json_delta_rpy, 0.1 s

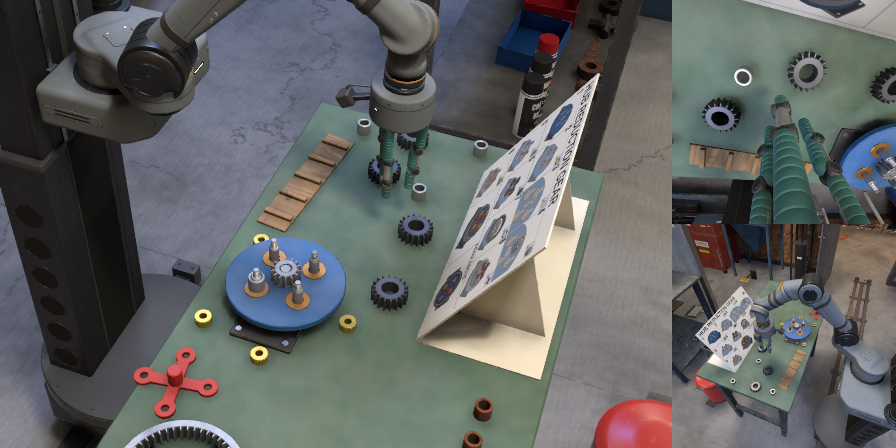R 568 -7 81, 0 -1 -100, 80 -60 0, 38. Base. Camera 854 -1175 1135, -22 68 -70, 94 34 3

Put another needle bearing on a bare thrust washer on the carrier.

{"arm": {"position": {"x": 8.7, "y": 16.5, "z": -3.3}, "rotation": {"roll": -0.1, "pitch": -0.1, "yaw": 1.7}}}
